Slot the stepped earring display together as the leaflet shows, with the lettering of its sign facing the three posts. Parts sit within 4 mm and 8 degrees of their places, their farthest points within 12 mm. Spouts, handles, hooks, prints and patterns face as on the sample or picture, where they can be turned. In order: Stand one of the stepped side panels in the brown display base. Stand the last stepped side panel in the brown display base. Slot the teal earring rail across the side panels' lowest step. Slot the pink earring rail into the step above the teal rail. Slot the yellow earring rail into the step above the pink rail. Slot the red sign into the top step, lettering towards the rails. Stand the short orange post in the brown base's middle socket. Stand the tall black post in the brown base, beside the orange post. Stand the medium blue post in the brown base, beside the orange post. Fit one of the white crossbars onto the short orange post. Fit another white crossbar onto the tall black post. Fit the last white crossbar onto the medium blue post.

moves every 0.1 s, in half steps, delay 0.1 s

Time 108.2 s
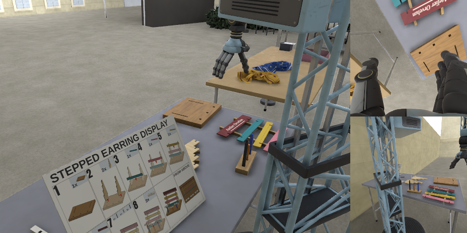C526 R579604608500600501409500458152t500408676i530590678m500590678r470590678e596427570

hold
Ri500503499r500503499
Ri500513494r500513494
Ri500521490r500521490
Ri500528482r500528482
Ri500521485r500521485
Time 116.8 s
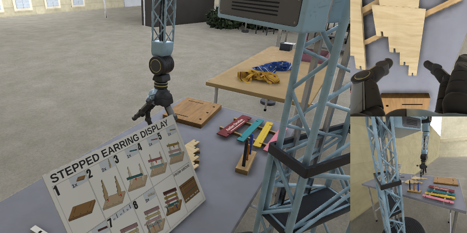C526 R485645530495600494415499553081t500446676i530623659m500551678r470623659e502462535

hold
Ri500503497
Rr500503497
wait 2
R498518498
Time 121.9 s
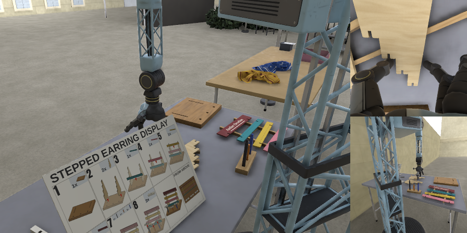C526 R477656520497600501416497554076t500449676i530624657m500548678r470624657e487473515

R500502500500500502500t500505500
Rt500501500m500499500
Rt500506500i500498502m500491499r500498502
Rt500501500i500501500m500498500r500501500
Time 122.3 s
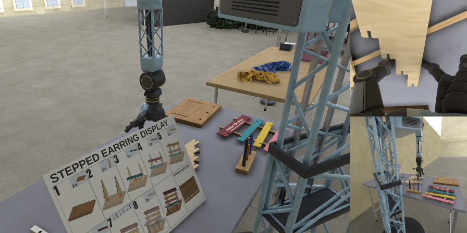C526 R477657520497600501416496554068t500453676i530624657m500544678r470624657e488473515

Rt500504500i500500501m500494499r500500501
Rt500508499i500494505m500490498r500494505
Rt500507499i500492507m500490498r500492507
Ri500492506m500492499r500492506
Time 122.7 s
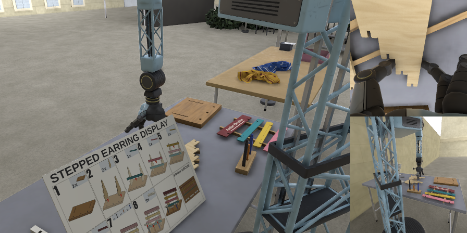C526 R477657520497600501416496554063t500455676i530620661m500541678r470620661e488473515

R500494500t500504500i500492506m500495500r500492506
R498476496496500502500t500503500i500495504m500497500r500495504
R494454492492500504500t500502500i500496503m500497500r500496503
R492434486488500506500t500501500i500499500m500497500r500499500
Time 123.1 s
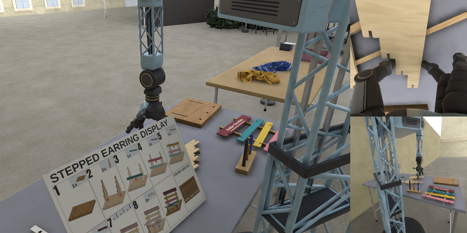C526 R477652519495600499416496554064t500455676i530613666m500542678r470613666e490468519

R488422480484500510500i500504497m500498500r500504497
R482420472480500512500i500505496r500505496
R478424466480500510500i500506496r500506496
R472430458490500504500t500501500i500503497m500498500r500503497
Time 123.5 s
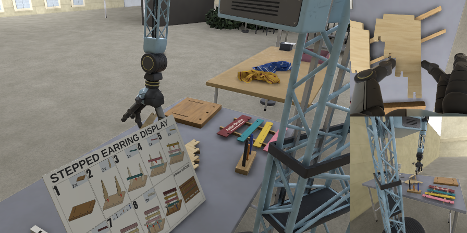C526 R473635513488598487416496554064t500455676i530617664m500542678r470617664e501454532

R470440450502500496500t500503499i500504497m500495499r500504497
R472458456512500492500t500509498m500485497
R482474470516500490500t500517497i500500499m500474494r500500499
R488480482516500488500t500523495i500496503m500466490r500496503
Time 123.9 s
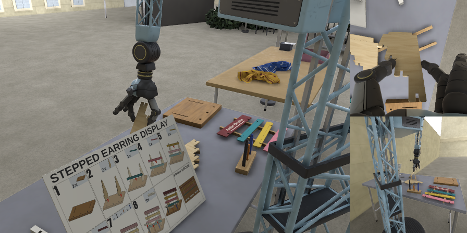C526 R467625504492599493416497554062t500456676i530619662m500541678r470619662e491443513

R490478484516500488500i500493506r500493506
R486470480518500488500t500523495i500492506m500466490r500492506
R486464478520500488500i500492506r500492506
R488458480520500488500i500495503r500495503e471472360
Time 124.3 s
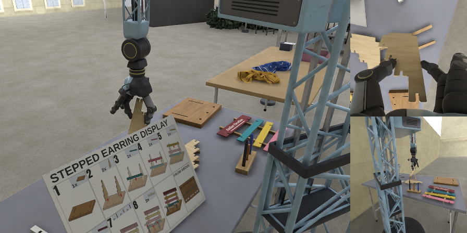C526 R465619501500600505416497554061t500457676i530609670m500540678r470609670e482437486

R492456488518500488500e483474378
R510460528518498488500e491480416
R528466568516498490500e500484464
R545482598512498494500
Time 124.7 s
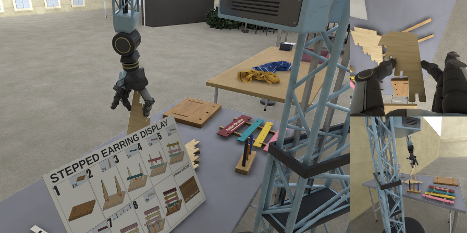C526 R467611506507598517415497553061t500457676i530603673m500540678r470603673e480432470

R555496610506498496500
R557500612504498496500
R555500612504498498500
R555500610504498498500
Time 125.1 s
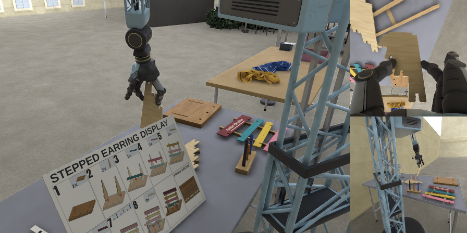C526 R478610530509597521414497552061t500457676i530603674m500540678r470603674e483433485

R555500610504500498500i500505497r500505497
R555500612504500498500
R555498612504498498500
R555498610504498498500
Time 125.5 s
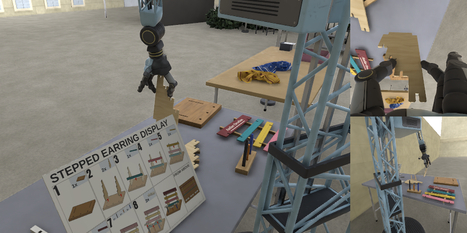C526 R490610554511597524414497551061t500457676i530607671m500540678r470607671e488434502

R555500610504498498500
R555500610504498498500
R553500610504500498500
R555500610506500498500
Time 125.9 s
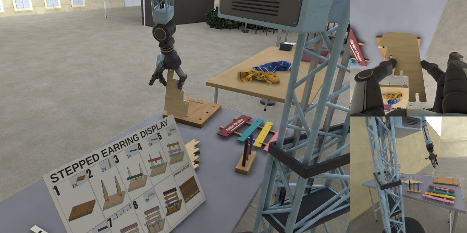C526 R502610578512596526413498550061t500457676i530607671m500540678r470607671e497437519

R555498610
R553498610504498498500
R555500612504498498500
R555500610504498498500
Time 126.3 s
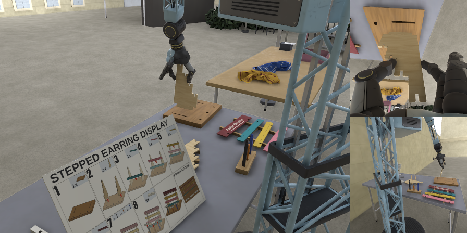C526 R513610602514595529413498549061t500457676i530607671m500540678r470607671e508440535

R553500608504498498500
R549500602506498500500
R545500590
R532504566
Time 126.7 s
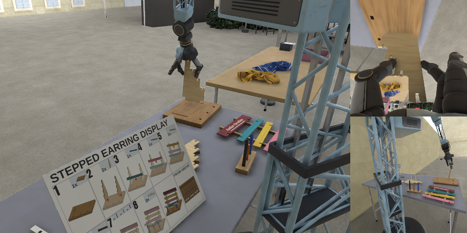C526 R524611624515594532412497548061t500457676i530607671m500540678r470607671e520444548

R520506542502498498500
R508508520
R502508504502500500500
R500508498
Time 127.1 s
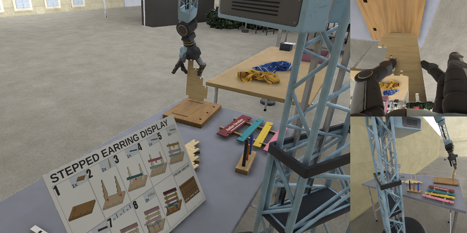C526 R527612630515593532412498548061t500457676i530607671m500540678r470607671e523447552

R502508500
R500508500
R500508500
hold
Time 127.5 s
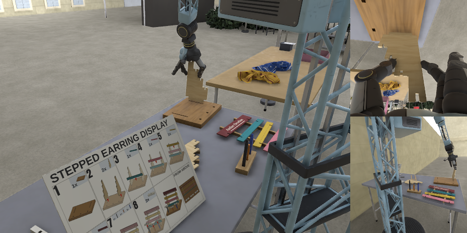C526 R527614630515593533412497548061t500457676i530607671m500540678r470607671e523449552

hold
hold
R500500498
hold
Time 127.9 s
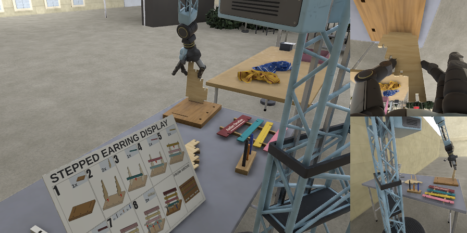C526 R527614630515593533412497548061t500457676i530607671m500540678r470607671e523449552

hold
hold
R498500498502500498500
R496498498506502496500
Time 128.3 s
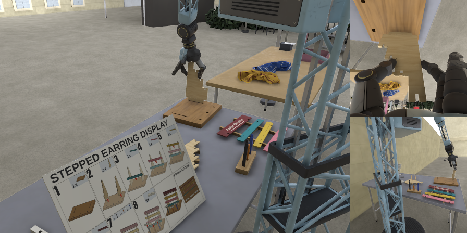C526 R527614630515593533412497548061t500457676i530607671m500540678r470607671e522450551

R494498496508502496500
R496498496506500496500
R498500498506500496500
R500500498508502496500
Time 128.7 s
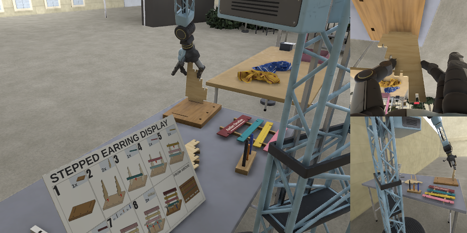C526 R526614630518591537412497548061t500457676i530607671m500540678r470607671e515452546

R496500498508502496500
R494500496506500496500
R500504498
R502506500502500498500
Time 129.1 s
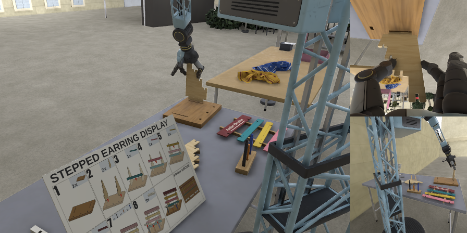C526 R525615629520589541413497549061t500457676i530607671m500540678r470607671e509455541

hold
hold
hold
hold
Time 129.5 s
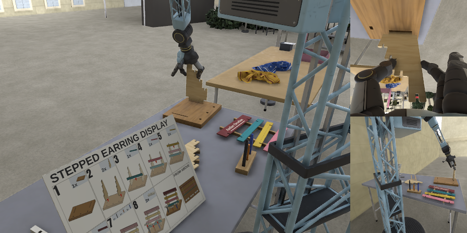C526 R525615629521589541413497549061t500457676i530607671m500540678r470607671e508456540

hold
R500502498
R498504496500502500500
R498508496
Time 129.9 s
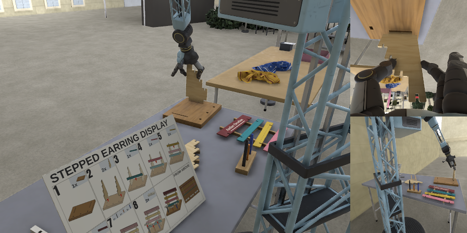C526 R525616629521589541413498549061t500457676i530607671m500540678r470607671e507457540

R498510500
R500510500
R502510500
R500510498
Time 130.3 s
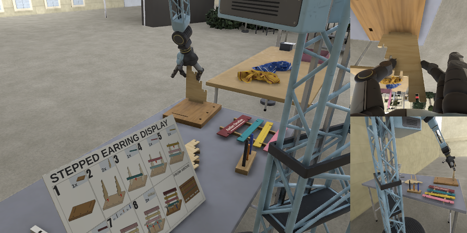C526 R525618629521589541413498550061t500457676i530607671m500540678r470607671e507459540

R500510498
R500512498502500502500
R502512500
R502512500
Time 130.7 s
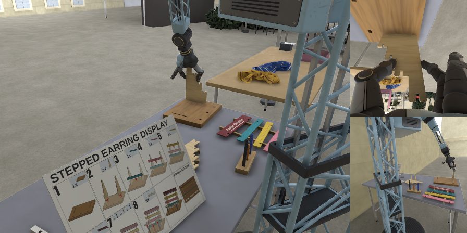C526 R525620628521588542413497550061t500457676i530607671m500540678r470607671e506461539

R500512502
R502512500500500502500
R502512500
R502516500502500504500
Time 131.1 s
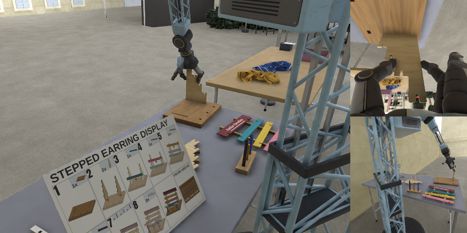C526 R525621629520588542413496550060t500457675i530607671m500540678r470607671e507462540

R502520500502500504500
R502524500502500504500
R502528500502500506500
R500502502500500500500
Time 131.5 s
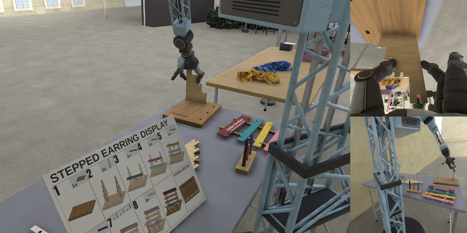C526 R526622628519588543413494549060t500457675i530607671m500541678r470607671e506463539

hold
hold
hold
hold
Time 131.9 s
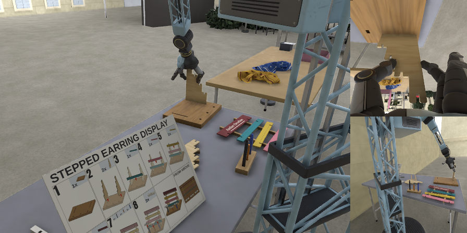C526 R526621629520588543413495549060t500457675i530607671m500541678r470607671e506463539

R500504502
R500500500500500500500
hold
hold
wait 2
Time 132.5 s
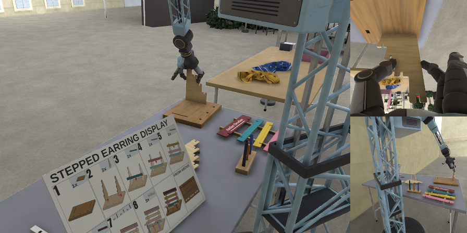C526 R525621629520588543413495549061t500457675i530607671m500540678r470607671e506462539

R500500500
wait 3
R500502502498500502500t500514498m500479496
R500504502494500504500t500502500m500496500
R502502502494500504500t500499500m500501500
R500500502494500504500
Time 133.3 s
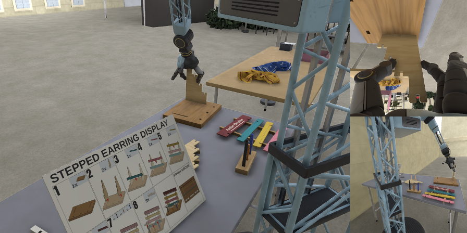C526 R526621629518589541413495550062t500456675i530607671m500541678r470607671e509460542

R498494502494500504500t500499500
R496488502496500504500t500499500m500501500
Rt500496500m500504500
R498496500498500502500t500492500i500508494m500509500r500508494
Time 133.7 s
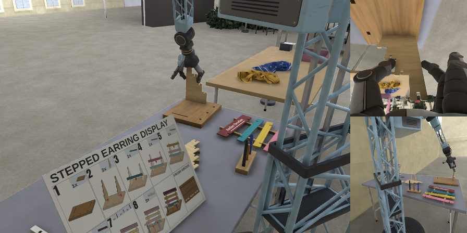C526 R525620629516591538413495550066t500454675i530607671m500543678r470607671e514457546

Rt500488500i500511492m500511500r500511492
Rt500489500i500509493m500510500r500509493
Rt500493500
Ri500506495r500506495
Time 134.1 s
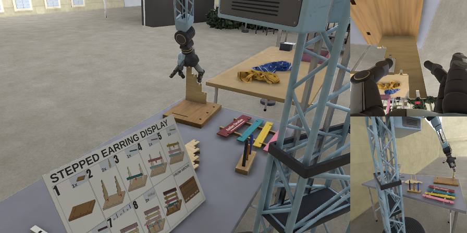C526 R525620629516591538413495550087t500444676i530615665m500554678r470615665e515456547

R500498498i500508493r500508493
R496490490502500498500i500507494r500507494
R490480480504500496500i500505496r500505496
R482468468506500496500
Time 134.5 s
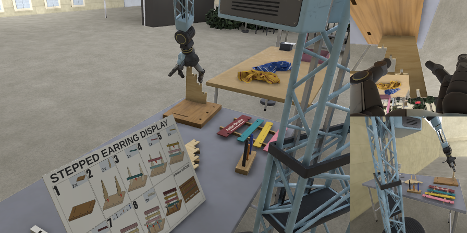C526 R525618628516591538413495550090t500442676i530623658m500555678r470623659e511455543

R480464464508500496500i500501499r500501499
R484470470506500496500
R488478478504502496500
R494488490
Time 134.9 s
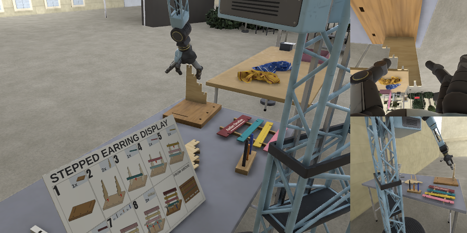C526 R521612621518589542413495549090t500442676i530624657m500555678r470624657e502451532

hold
hold
hold
hold
